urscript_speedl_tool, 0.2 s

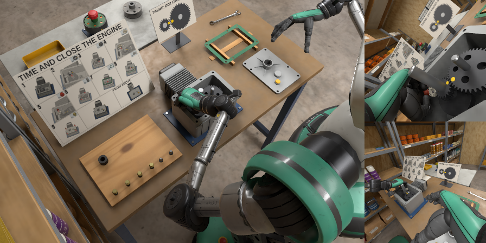R 376 798 772, -31 71 -64, -90 0 44, 96, tips 15 -12 123, 21 106 124, 4 106 125, -13 107 122, -28 104 102. L 9 957 613, -38 92 5, 61 29 -74, 7, tips 17 -31 106, 18 -63 108, 6 -44 74, -10 -40 66, -21 -39 60. Base. Camera 1926, 0 87 50, 100 0 0

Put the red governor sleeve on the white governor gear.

speedl(in_tool([0.000, 0.000, 0.000, 0.00, 0.00, 0.00]), a=5) # right
rq_move(0) # right
set_thumb([0.000, 0.000, 0.000]) # right
set_index([0.000, 0.000, 0.000]) # right
set_middle([0.000, 0.000, 0.000]) # right
set_ring([0.000, 0.000, 0.000]) # right
set_little([0.000, 0.000, 0.000]) # right
speedl(in_tool([-0.002, 0.002, 0.000, 0.00, 0.00, 0.00]), a=5) # left
rq_move(255) # left
set_thumb([0.000, -0.020, 0.000]) # left
set_index([0.001, 0.020, 0.000]) # left
set_middle([0.000, 0.000, 0.000]) # left
set_ring([0.000, 0.000, 0.000]) # left
set_little([0.000, 0.000, 0.000]) # left
set_base([0.000, 0.000, 0.00])
